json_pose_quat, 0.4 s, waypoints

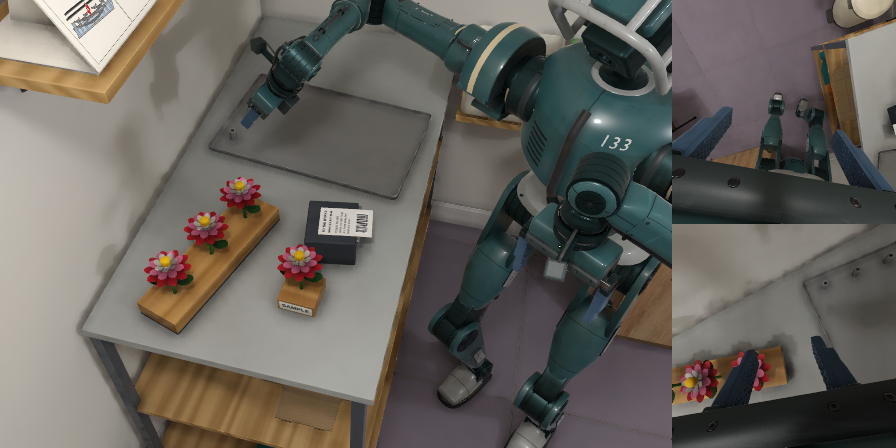R 373 -559 274, 14 -54 -83, -96 -26 1, 60. L 390 147 400, 0 0 -100, 0 -100 0, 110. Base. Camera 997 346 1197, -44 -47 -76, -73 68 0
{"right": {"position": [0.373, -0.559, 0.274], "rotation": [0.182, 0.761, -0.578, 0.231], "gripper": 0.060}, "left": {"position": [0.390, 0.147, 0.400], "rotation": [0.000, 1.000, 0.001, 0.001], "gripper": 0.110}, "base": [0.000, 0.000, 0.000]}

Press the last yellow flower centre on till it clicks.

{"right": {"position": [0.439, -0.536, 0.241], "rotation": [0.183, 0.760, -0.579, 0.233], "gripper": 0.037}}
